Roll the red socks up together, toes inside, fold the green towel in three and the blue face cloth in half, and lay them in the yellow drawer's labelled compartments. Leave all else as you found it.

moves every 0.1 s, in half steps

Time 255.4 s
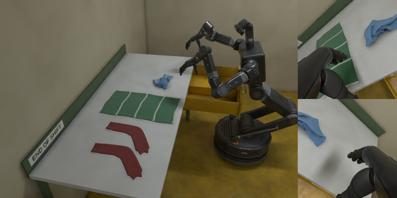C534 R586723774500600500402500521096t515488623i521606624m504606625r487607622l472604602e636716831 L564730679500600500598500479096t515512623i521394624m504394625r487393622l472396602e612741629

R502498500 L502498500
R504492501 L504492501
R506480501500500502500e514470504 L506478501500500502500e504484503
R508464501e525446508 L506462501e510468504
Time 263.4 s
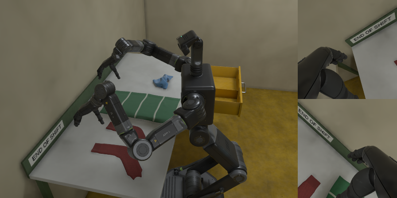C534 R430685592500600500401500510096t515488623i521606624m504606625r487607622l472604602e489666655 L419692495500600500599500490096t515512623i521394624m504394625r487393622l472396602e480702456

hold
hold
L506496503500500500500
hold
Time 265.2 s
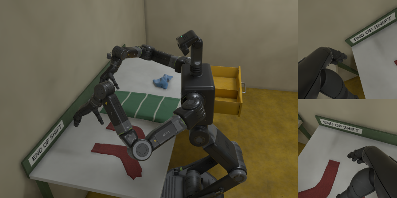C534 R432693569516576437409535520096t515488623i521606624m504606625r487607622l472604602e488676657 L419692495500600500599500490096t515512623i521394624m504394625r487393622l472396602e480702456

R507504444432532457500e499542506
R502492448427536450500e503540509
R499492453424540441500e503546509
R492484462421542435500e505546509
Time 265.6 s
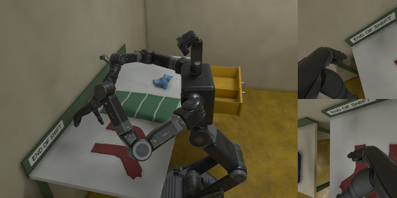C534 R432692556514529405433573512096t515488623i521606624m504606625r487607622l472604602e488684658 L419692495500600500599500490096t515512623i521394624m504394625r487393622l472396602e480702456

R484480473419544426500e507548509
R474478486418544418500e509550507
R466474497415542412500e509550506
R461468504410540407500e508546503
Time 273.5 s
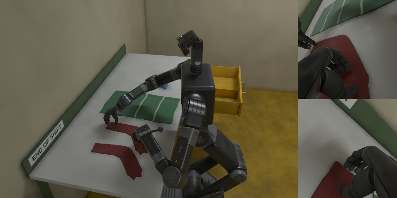C534 R423774590496600502403495523040t515520624i521574625m504574625r488575622l473577609e497729648 L478774539499600504527504404042t515481624i521424625m504424625r488424622l472422610e519739446

R503532505 L503532505
R502514500 L502516500500500500500
hold
Lt500501500
Rt501499500
R500502500
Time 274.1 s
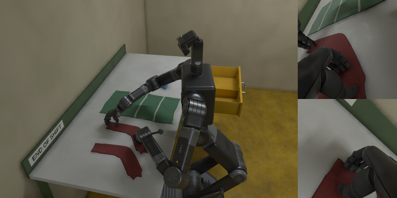C534 R424777591496600501403495523039t515520624i521574625m504574625r488575622l473577609e498731648 L478777539499600504526504404042t515482624i521424625m504424625r488424622l472422610e520741446

Lt500501501
hold
Rt501499501 Lt500502501
hold
R502504500 L500504500
R502506500t501503500i500496500m500496500r500496500l500497500 Lt500496500i500503500m500504500r500504500l500502500
R502508500t501505500i500495500m500495500r500495500l500496500 Lt500495500i500504500m500505500r500505500l500503500
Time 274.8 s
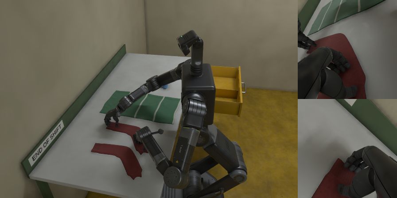C534 R424777590496600501403495523037t515520625i521572625m504572625r488573622l473576609e498731648 L478777539499600504526504404040t515481625i521426625m504426625r488426622l472423610e520741447

Rm500495500r500495500 L500506500i500504500m500505500r500505500l500503500
Rt501505500i500495500m500495500r500495500l500496500 Lt501495500i500504500m500505500r500505500l500504500
Rt501505500i500495500m500495500r500495500l500496500 Lt501495500i500504500m500505500r500505500l500504500
R498508502t501505500i500495500m500495500r500495500l500496500 Lt501495500i500504500m500505500r500505500l500504500
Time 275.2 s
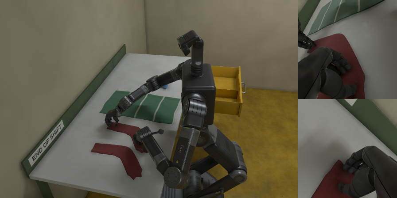C534 R424777590496600501403496523027t515524625i521566625m504566625r488567622l472571610e498731648 L478777539499600504526504404031t514477625i521431625m504432625r488432622l472428610e520741446

Rt501500500i500495500m500495500r500495500l500495500 Lt501495500i500504500m500505500r500505500l500504500
Ri500495500m500495500r500495500l500495500 Lt501494500i500504500m500505500r500505500l500505500
Ri500495500m500495500r500495500l500494500 Li500504500m500505500r500505500l500505500
Ri500495500m500495500r500495500l500494500 Lt501494500i500504500m500505500r500505500l500506500
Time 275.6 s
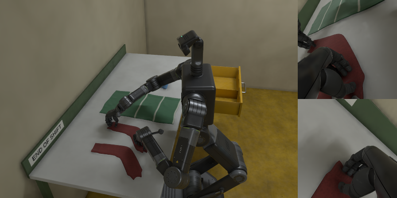C534 R424777590496600501403495523021t515524624i521560625m504560626r488561622l472564610e498731648 L478777539499600504526504404021t515473625i521435625m504438625r488438622l472433610e520741447

Ri500495500m500495500r500495500l500494500 Lt501494500i500504500m500505500r500505500l500506500
R502508502i500495500m500495500r500495500l500494500 Lt500494500i500504500m500505500r500505500l500506500
Ri500494500m500494500r500495500l500494500 Lt500494500i500504500m500505500r500505500l500506500
Ri500494500m500494500r500494500l500494500 Lt500494500i500505500m500505500r500505500l501506500
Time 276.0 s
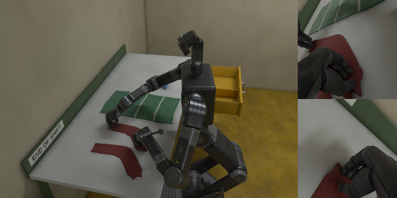C534 R424777590496600501403495523015t515524624i521554626m504554626r488555622l472557610e498731648 L478777539499600504526504404010t514467625i521440625m504444626r488444622l472441610e520741447

Ri500494500m500494500r500494500l500494500 Lt501494500i500505500m500505500r500505500l501506500
R500510502i500494499m500494500r500494500l500494500 Lt501494500i500505500m500506500r500505500l500506500
Rt500508499m500498499r500495500l501495499 Lt501494500i500505500m500506500r500506500l500506499
Rt501517497i499493497m500497498 Lt501494500i500506500m500506500r500505500l500506499
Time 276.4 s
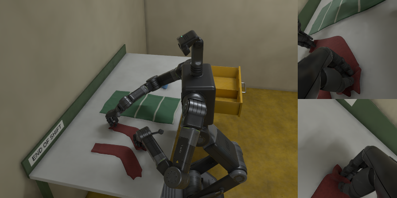C534 R423777590496600501403495523007t515526624i521548625m504548625r487548622l472550609e498731648 L478777539498600504526505404000t514461625i521445626m504450626r487450622l472448609e520741446

R502508502t502526493i499490495m500496497 L500506500t501493500i500506500
Rt502522494i499490496m500495498 Lt501497499i500507499m500501499
R500508502t502520494 Lt501494498i500503499m500503498
Ri498489495m501495498 Lt502485494i499507497m500506497
